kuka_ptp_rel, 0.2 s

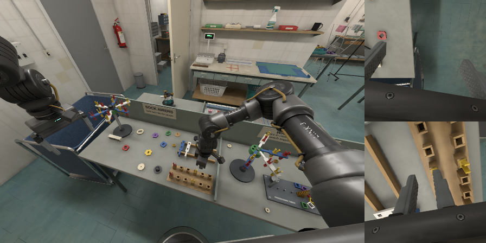R joints 91 17 -123 108 -59 -8 117, 447 -149 986, 0 0 -100, -88 48 0, 24. L joints 135 47 -126 119 -76 25 -151, 449 353 1270, 0 0 -100, -81 59 0, 110. Torso joints 920. Base. Camera 132 -8 1621, 72 -7 -69, -10 -99 0

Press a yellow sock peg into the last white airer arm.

R: PTP_REL {A1 -2.62, A2 -3.37, A3 -0.19, A4 -3.79, A5 0.66, A6 -0.42, A7 -3.51}
L: PTP_REL {A1 0.05, A2 -0.08, A3 0.10, A4 0.21, A5 0.01, A6 0.02, A7 0.30}
